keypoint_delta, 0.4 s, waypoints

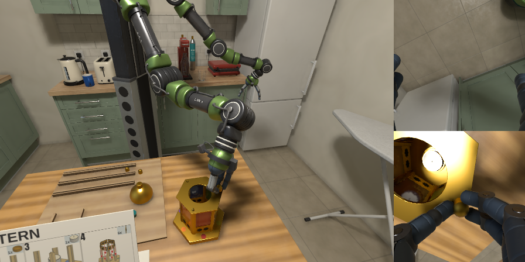R 73 463 395, 1 100 1, 61 -2 79, 8, tips 0 -14 144, 12 10 145, -12 12 146. L 395 530 1305, 0 100 0, -95 0 31, 126, tips 0 75 145, 12 -74 147, -12 -74 147. Base. Camera 1484, 1 54 84, 100 -1 0

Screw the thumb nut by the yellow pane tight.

R500498503494500521500501474t500505498i500498499m500496499 L500500500 B500500500
